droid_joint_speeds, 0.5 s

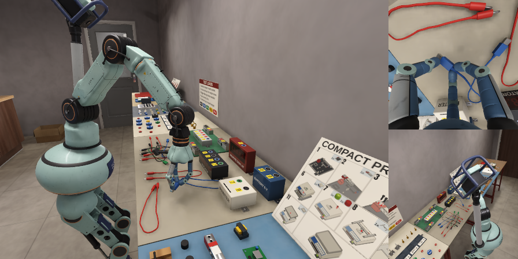R joints 43 37 95 -4 44 -81, 359 -387 62, -9 -9 -99, 75 65 -13, 21, tips 0 -38 146, 12 4 145, -6 2 144. Torso joints 287. Base. Camera 242 -1034 499, 25 91 -33, 96 -27 -1

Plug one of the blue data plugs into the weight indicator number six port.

[0.00, 0.00, 0.00, 0.00, 0.00, 0.00, 1.00, 0.000, 0.054, 0.000, 0.000, 0.000, 0.000, 0.000, 0.000, 0.000, 0.000, 0.000, 0.000, 0.000]
